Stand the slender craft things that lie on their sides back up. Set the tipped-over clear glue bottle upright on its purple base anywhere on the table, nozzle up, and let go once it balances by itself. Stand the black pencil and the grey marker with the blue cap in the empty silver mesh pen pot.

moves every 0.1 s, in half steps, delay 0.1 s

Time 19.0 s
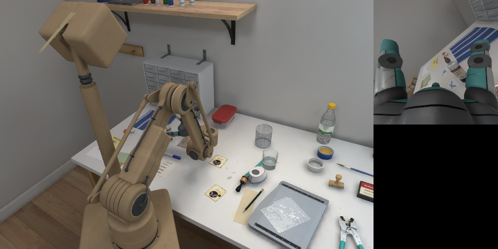C535 R470692536422493562513596526133t500420620i569540620m430540620e483617457

R541490457484504486500t500510499i492496499m508495499
R551490445480506483500t500510499i493496498m508495499
R562488436476506479500t500510499i495497497m508495499
R568488430472506476500t500510500i494497499m508495500
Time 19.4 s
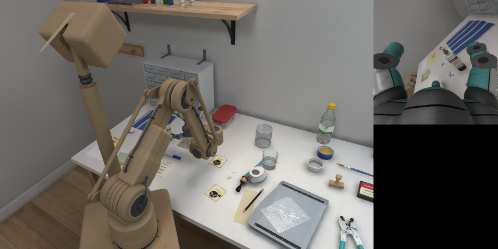C535 R478691529424506564522596517119t500430620i560535621m440535620e484609449

R572488426470506475500t500511500i493496499m509495499
R572490426470506475500t500511500i491495500m510494500
R571494427471506474500t500511500i490494500m510494500
R569498427471506474500t500511500i490494500m510494500
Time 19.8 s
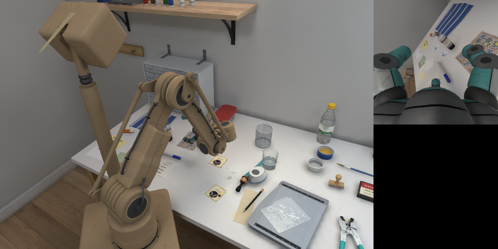C535 R492689514430532564538592496097t500443620i553530620m450529620e484597435

R571500427471508474500t500512496i490494499m510494497
R571504428471508474500t500512494i490494497m510494495
R571508428470506475500t500512492i490494494m510494492
R571512428470506475500t500511493i490494492m510494492
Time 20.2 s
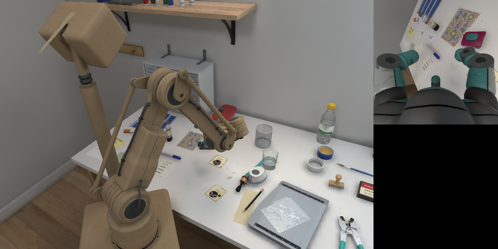C535 R506689499441556558553581476069t500457617i541524619m461522617e480590423

R571516428471506474500t500511495i490494492m510494494
R571520428471506474500t500511498i490494495m510494497
R571524428471506474500t500506499i490494498m509495499
R571528428471508474500t500505499i491495499m505497499
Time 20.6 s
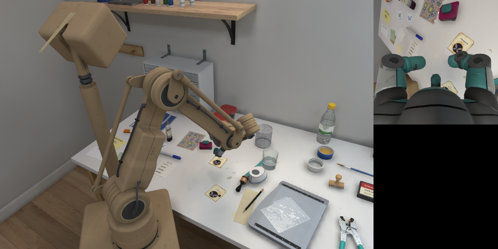C535 R521692484454575547564565459043t500470610i530517610m473516610e479587417

R571532428470508475500t500503500i495497500m504498500
R571536428469506473500t500501500i498499499m502499499
R571540428469506473500t500504497i496498496m506497496
R571542428470506472500t500501499i498499499m501499499
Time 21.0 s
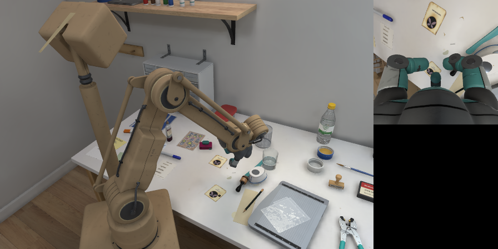C535 R535699469470590532571543444030t500475610i522513610m478513610e480587414

R572544430471506474500t500503499i496498498m503498498
R571546431471506474500t500504498i495497497m504497497
R565542438472506476500i495497497m505497497
R554536446477504480500t500498502i502501502m498501502
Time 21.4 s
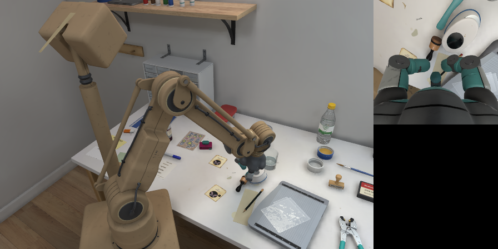C535 R550708454488598514573518434022t500478608i519511607m482511607e485589414

R541528461483502484500
R528520475487502488500
R514510488
hold
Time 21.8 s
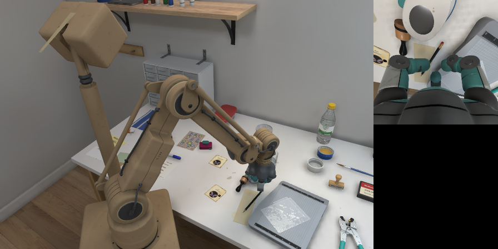C535 R559714445499600501572501431024t500477609i520511609m481511608e490592414

hold
Rt500502500i499499501m501500501
Rt500501499i499499499m501499499
Rt500503497i496498497m504498497
Rt500501500i499499500m501500500
Rt500502499i498499499m502499499
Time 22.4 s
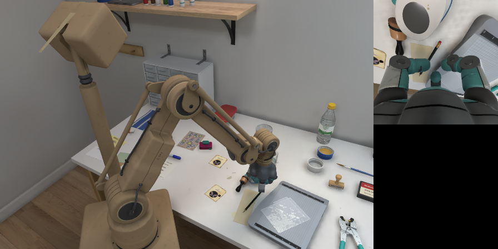C535 R559714445500600500572500431023t500478609i519511609m481511608e490593415

Rt500503499i496498498m503498498
Rt500499501i501500501m499501501
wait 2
R500518500
R500536500
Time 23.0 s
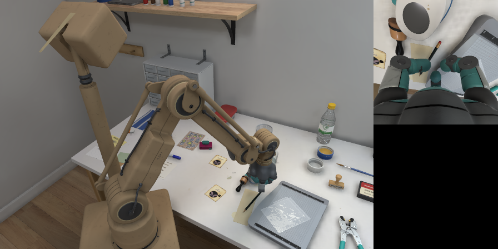C535 R559714445500600500572500431022t500478609i518510609m482511609e490593415

R501552502
R501558502
R500552500
R500536500
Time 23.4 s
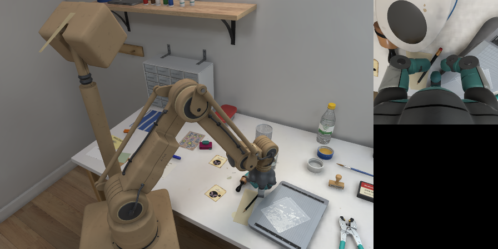C535 R560724445500600500572500431023t500478609i519511609m481511609e496598417

R499516498
R500506500
Rm500500501
Rt500503501i496498504m503498503
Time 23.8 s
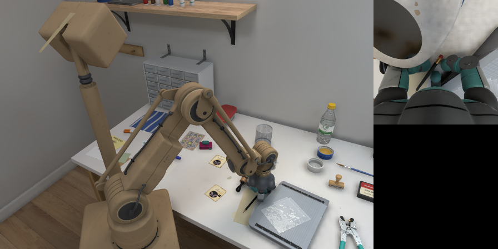C535 R559728445500600500572500431022t500478609i519511609m481511609e499601418

Rt500504501i495497503m505497503
Rt500504501i494497501m506497501
Rt500505500i496497500m505497500
Rt500505500
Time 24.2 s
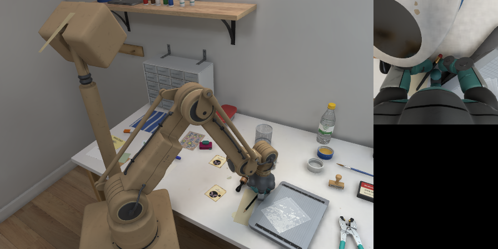C535 R560728445500600500572500431012t500482610i514508611m486508611e499601418

Rt500505500i498499499
R500502500t500499500i497498499m503498499
Rt500498500i497498498
Rm503498498
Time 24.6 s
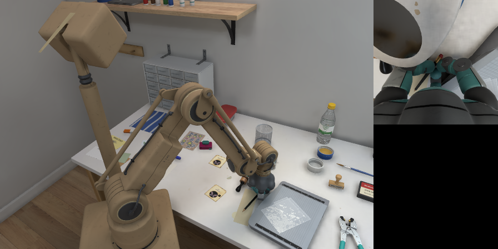C535 R560728445500600500572500431006t500485609i511507611m488507611e499601418

Ri497498498m503498498
Ri497498498m503498498
Rm503498498
Ri497498498m503498498
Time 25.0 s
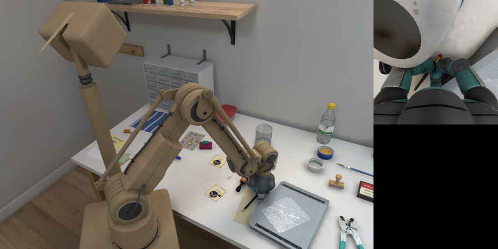C535 R560728445500600500572500431004t500485609i510506610m490506610e499601418

Rt500501500i498499498m502499498
Rt500502498i496498496m504498496
hold
R500494500t500502499
R500480500t500502499
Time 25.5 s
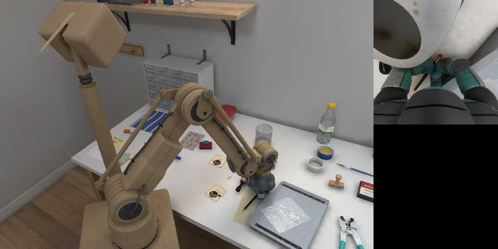C535 R560728445500600500572500431004t500485608i509505610m491505610e499601418

R500462500
R499448498
R497448499
R498460501
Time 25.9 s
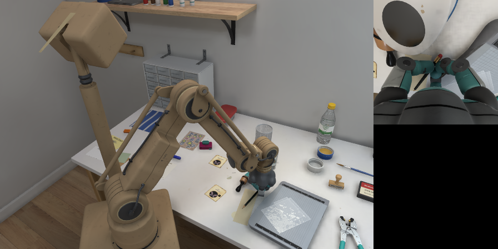C535 R560722445500600500572500431003t500485608i509505610m491505610e495597417

R500476500
hold
R500496500
hold
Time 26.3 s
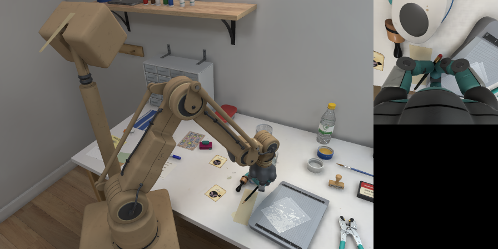C535 R560716445500600500572500431003t500485608i509505610m491505610e491594415

hold
R505488511500504496500
R510476524502506490500
R517458543503510483500
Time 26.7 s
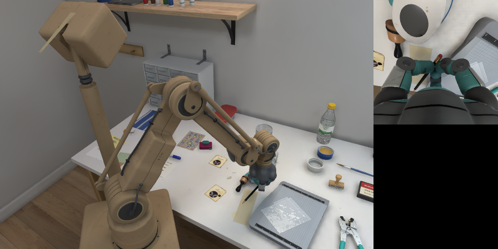C535 R560715445501600500572499430003t500485608i509505610m491505610e491593415

R524446557503514479500
R530436570503518474500
R534432577503518470500
R536430580504520467500
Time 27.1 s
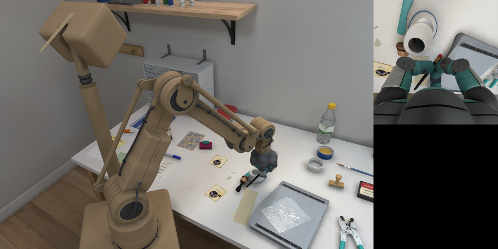C535 R565705456514599501564491424003t500485608i509505610m491505610e485590417

R535430583504520467500
R536434585506520468500
R537438587505520466500
R539444586505520466500
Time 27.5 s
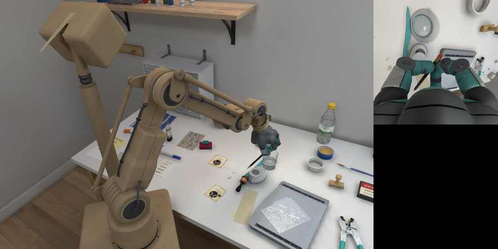C535 R572691473535593499550480415003t500485608i509505610m491505610e479588421

R539448586504520467500
R538456584504520467500
R537462587503520465500
R538468589504522464500
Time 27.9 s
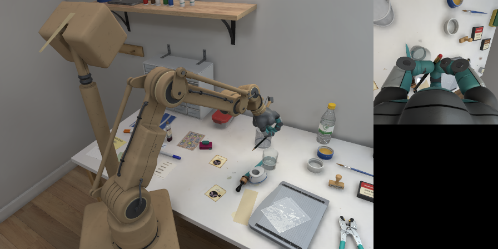C535 R580680490555583495532473409003t500485608i509505610m491505610e479591428

R539472588505522466500
R539478586504520467500
R539482586504520467500
R537486587503520465500
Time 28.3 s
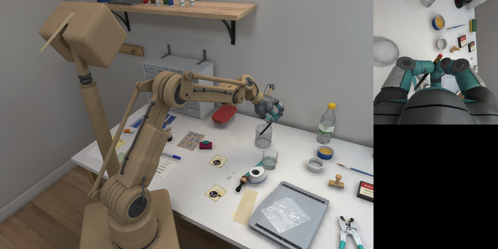C535 R588675508571569487511471405003t500485608i509505610m491505610e482600440

R538490584504520467500
R534494577504518469500
R528496564503516474500
R522498547501512479500
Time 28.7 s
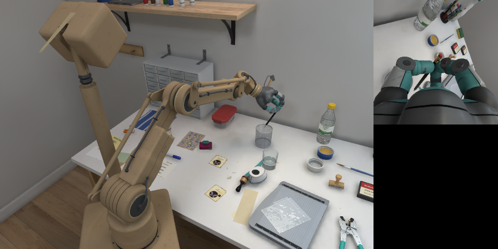C535 R596672525582553478491473404003t500485608i509505610m491505610e487617454

R513500531502508486500
R507500514
hold
hold
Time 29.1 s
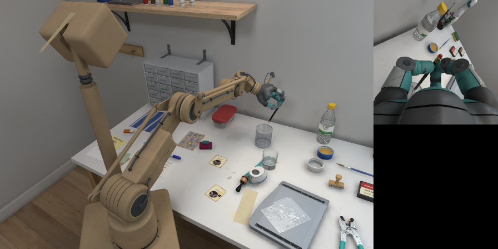C535 R599672532585544473483475405003t500485608i509505610m491505610e489629460

hold
hold
R496512497
R489530496
R482550496
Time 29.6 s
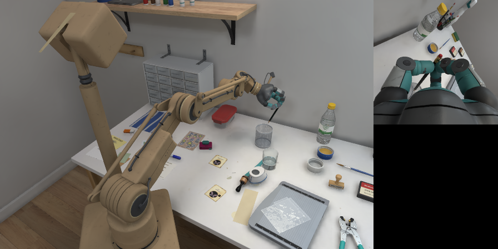C535 R599673532586544473483475405003t500485608i509505610m491505610e489629460

R477564494
R474574493
R474576493
R477568494
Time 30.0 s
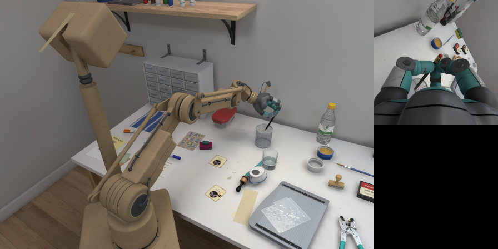C535 R595685531586544473483475405003t500485608i509505610m491505610e488630461

R479558495
R485542496
R490528498
R495514498
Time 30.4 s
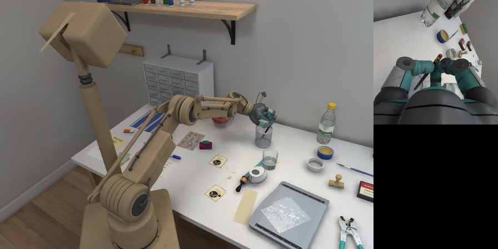C535 R590697530586544473483475405003t500485608i509505610m491505610e488633463

hold
hold
hold
hold
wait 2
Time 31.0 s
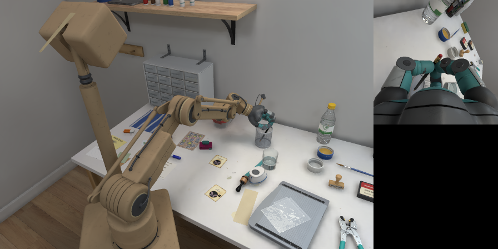C535 R590699530586544473483475405003t500485608i509505610m491505610e488633463

hold
Rt500501499i497498496m503498496
Rt500497500i503502498m497502498
Rt500493501i509505499m491505499
Rt500492501i510506500m490506500
Rt500493501i510506501m491505501
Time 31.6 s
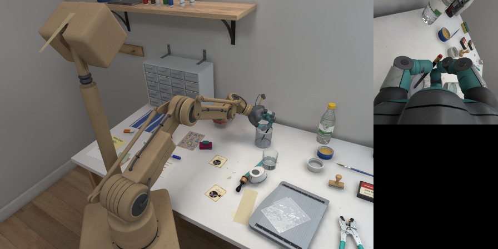C535 R590699530586544473483475405012t500481609i513508608m486508609e488633463

Rt500497501i506503501
hold
R500498500
R496494500
R487486502
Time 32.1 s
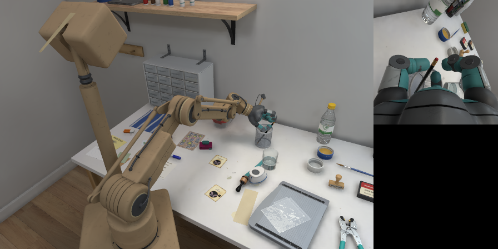C535 R590699530586544473483475405026t500477610i521512609m480512610e488633463

R476476505
R467466510
R465458511
R469454509
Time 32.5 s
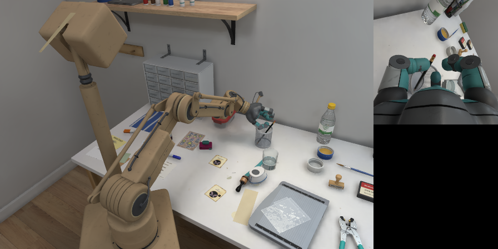C535 R586695531586544473483475405026t500477610i521512610m479512610e486630463

R479460506
R487468504
R492480502
hold
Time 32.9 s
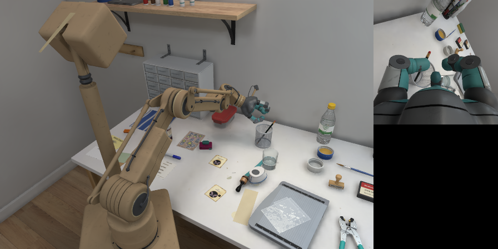C535 R581687532586544473483475405026t500477610i521512610m479512610e482624462

hold
R502500499
hold
hold
R485502496500500504500t500498500i501501500m499501500
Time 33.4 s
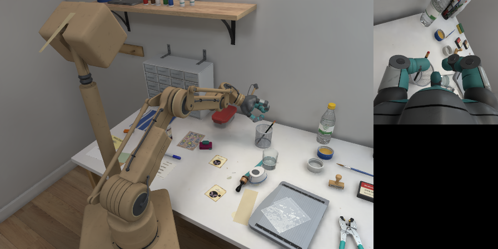C535 R580686533586544473483475405026t500477610i521512610m479512610e482623462

R467508492502500508500t500497500i502501500m498501500
R444512486505500515500
R428516482506500521500
R411520478506500526500
